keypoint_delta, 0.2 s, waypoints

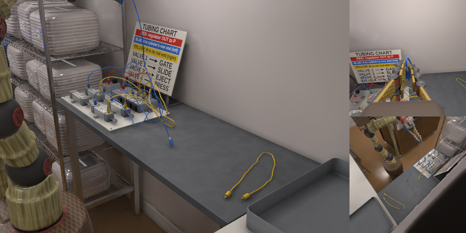R -201 104 1384, 74 42 53, 59 -1 -81, 11. Camera 635, 0 39 92, 100 0 0

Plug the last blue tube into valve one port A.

R463512548508504487494504505
